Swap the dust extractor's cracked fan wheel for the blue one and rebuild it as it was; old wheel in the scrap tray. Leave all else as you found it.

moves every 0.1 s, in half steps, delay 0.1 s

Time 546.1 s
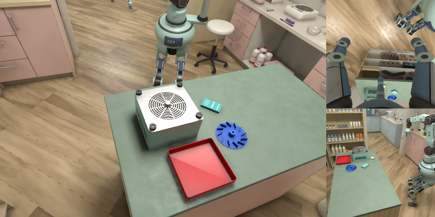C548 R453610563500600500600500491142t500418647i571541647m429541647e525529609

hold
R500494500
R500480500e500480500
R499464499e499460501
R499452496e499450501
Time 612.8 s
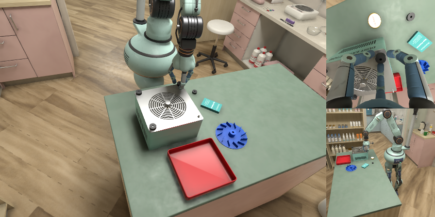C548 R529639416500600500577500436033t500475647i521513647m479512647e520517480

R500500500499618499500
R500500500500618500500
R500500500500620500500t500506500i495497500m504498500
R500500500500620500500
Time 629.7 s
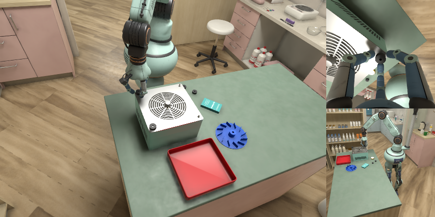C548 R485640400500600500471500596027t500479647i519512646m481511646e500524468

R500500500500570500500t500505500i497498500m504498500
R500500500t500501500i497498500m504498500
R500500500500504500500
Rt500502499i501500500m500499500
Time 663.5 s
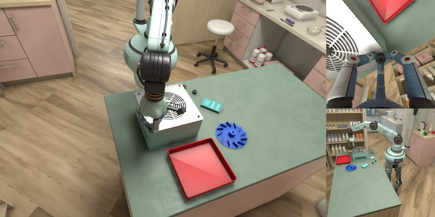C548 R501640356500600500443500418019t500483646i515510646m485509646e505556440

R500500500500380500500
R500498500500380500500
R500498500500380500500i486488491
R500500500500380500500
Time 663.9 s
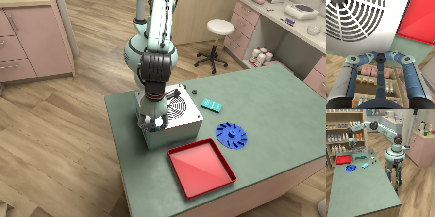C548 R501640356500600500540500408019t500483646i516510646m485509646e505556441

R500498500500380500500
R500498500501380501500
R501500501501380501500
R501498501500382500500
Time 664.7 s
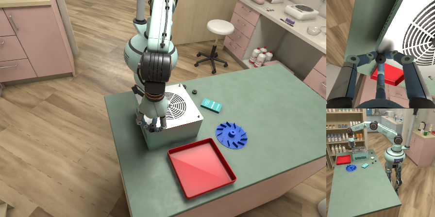C548 R501640356500600500587500549019t500483646i516509646m485509646e505556441

R500500500501380501500t500503498i496497498m504498498
R500498500500398500500t500499500i501501500m499501500
R500500500500480500500t500497500i503502500m497502500
R500500500500568500500t500495500i504502500m496503500
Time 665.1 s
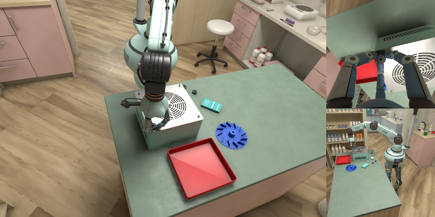C548 R501640356500600500551500586024t500480647i518511646m483510646e505556440

R500500500500610500500t500494500i505502500m495503500
R500500500500620500500t500496500i503501500
R500500500500620500500m498501500
R500500500500620500500
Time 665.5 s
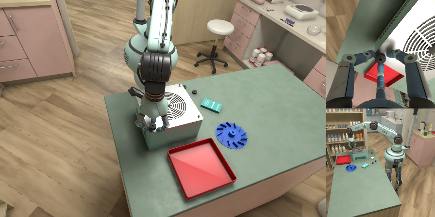C548 R501640356500600500597500525033t500475647i521512646m479513646e505556440

R500500500499620501500
R500500500499620501500
R500500500500620500500
R500500500499618499500
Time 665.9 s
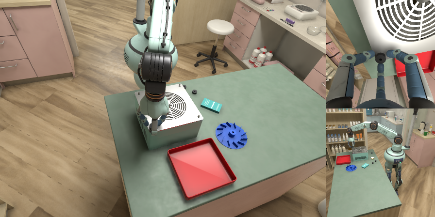C548 R501640356500600500579500439033t500475647i521512646m479513646e505556440

R500500500499618499500
R500500500500622500500
R500500500500620500500
R500500500500618500500
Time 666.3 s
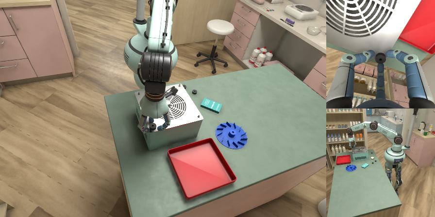C548 R501640356500600500492500400033t500475647i521512646m479513646e505556440

R500500500499618499500
R500500500499622499500
R500500500500622500500
R500500500500622500500
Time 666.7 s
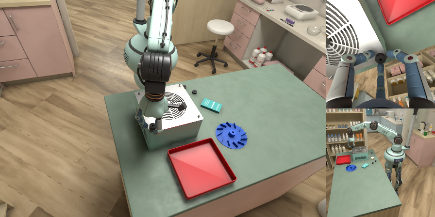C548 R501640356500600500417500444033t500475647i521512646m479513646e505556440

R500500500500622500500
R500500500500620500500
R500500500499618501500
R500500500499620501500
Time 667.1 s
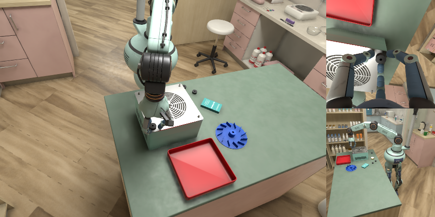C548 R501640356500600500402500519033t500475647i521512646m479513646e505556440

R500500500499620499500
R500500500499620499500t500505500i496498500m503498500
R500500500500622500500
R500500500500614500500t500505500i496498500m503498500
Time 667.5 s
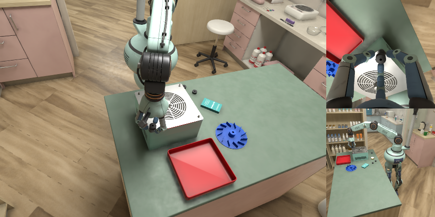C548 R501640356500600500464500593026t500480647i518511647m481511646e505556441

R500500500500570500500t500505500i496498500m503498500
Rt500505500i496498500m503498500
Rt500501500i496497500m503498500
Rt500502499i499499499m500499500
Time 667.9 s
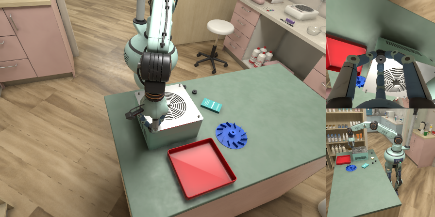C548 R501640356500600500483500599022t500482647i517510647m483510647e505556441

R500500500500492500500t500506497i493496496m506496497
R500500500500450500500t500512495i487493493m512493494
R500500500500406500500t500515493i483490490m516491491
R501500501501384501500
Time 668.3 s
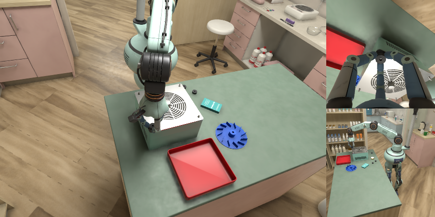C548 R501640356500600500449500586020t500483647i515510646m484509646e505556440

R501500501501382501500i485489491
R500500500500378500500m515493492
R500498500500378500500t500513494
R499498501500378500500
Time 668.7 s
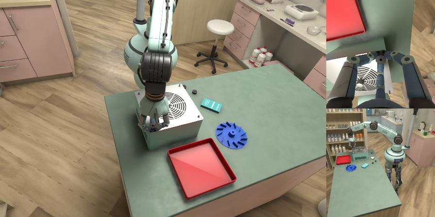C548 R501640356500600500401500515019t500483646i515510646m484509646e505556441

R500500500500380500500
R500500500501382499500
R500498500500380500500
R500500500500380500500
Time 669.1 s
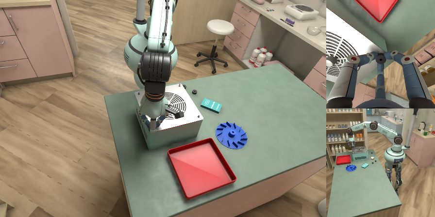C548 R501640356500600500426500433019t500483646i515510646m484509646e505556441

R500500500501378501500
R500500500501378501500i486488491
R500500500500382500500
R500498500500380500500
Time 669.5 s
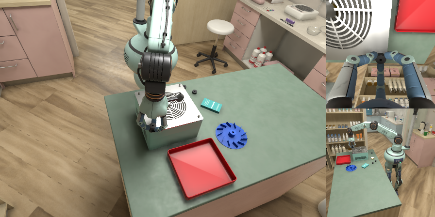C548 R501640356500600500508500400019t500483646i515510646m484509646e505556441

R500498500500382500500
R501500499500380500500
R501500499501380501500
R500500500501382501500
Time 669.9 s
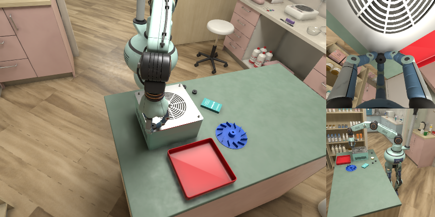C548 R501640356500600500583500444019t500483646i515509646m484509646e505556440

R500500500500382500500
R501498501500378500500
R501498501500380500500
R501500501500380500500
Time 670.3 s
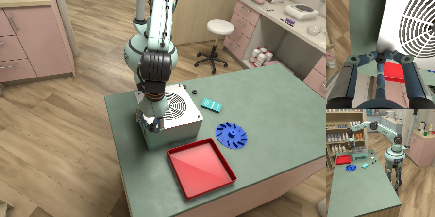C548 R501640356500600500596500529019t500483647i515509646m484509646e505556441

R501500501500380500500t500510495i490491494m511494494
R500500500501380501500t500503498i496497498m504498498
R500500500501396501500t500499500i501501500m499501500
R500500500500480500500t500497500i503502500m497502500
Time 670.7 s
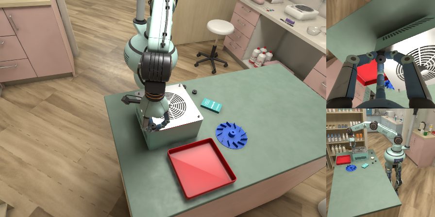C548 R501640356500600500541500591021t500482647i516510646m483509646e505556440

R500500500499568499500t500495500i504502500m496503500
R500500500500612500500t500494500i505502500m495503500
R500500500500620500500i503501500m498501501
R500500500500622500500t500498500i502501500
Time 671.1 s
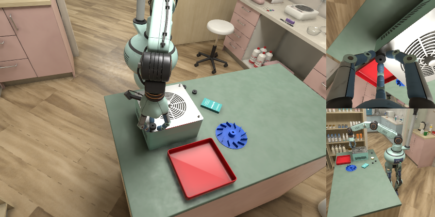C548 R501640356500600500593500536033t500475647i521512646m479512646e505556440

R500498500500620500500m500500501
R500500500500620500500
R500500500500620500500
R500500500499620499500
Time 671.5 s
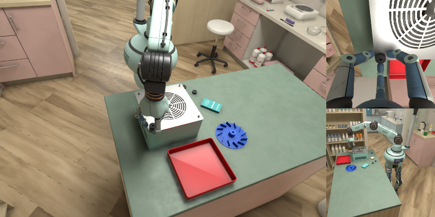C548 R501639356500600500587500450033t500475647i521512646m479512647e505556440

R500500500499622499500
R500500500500622500500
R500500500500620500500
R500500500500620500500
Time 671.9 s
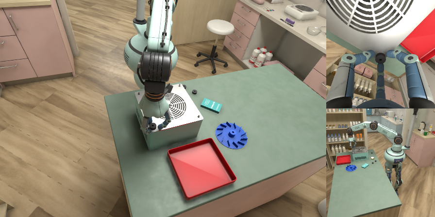C548 R501639356500600500514500401033t500475647i521512646m479512647e505556441

R500500500500620500500
R500500500500618500500
R500500500500620500500
R500500500500620500500
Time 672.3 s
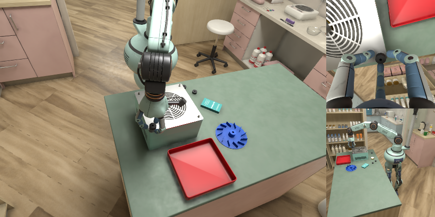C548 R501639356500600500441500420033t500475647i521512646m479512647e505556440

R500500500500622500500
R500500500499622501500
R500500500499620501500
R500500500499622499500
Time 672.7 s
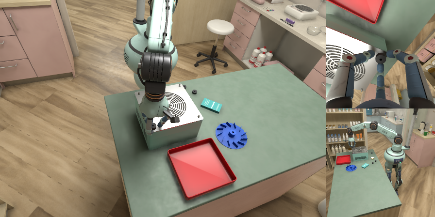C548 R501640356500600500400500497033t500475647i521512646m479512647e505556440

R500500500499620499500
R500500500500622500500
R500500500500618500500t500505500i496498500m505497500
R500500500500618500500
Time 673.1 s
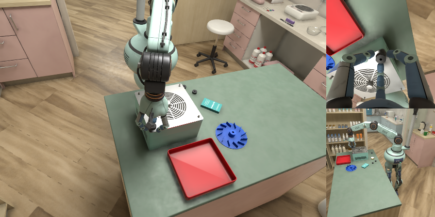C548 R501640356500600500436500577032t500476647i521512646m479512647e505556440

R500500500500610500500t500505500i496498500m505497500
R500500500500570500500t500505500i496498500m505497499
Rt500505500i496498500m501499499
Rt500500499i496497500
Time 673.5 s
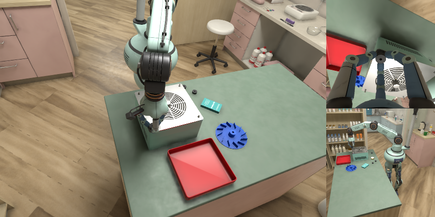C548 R501639356500600500484500599022t500481647i517510647m484510647e505556441

Rt500505497i495497497m507496497
Rt500509495i490494494m512493494
Rt500510496i489494494m513493494
R500500500500474500500
R500500500500426500500
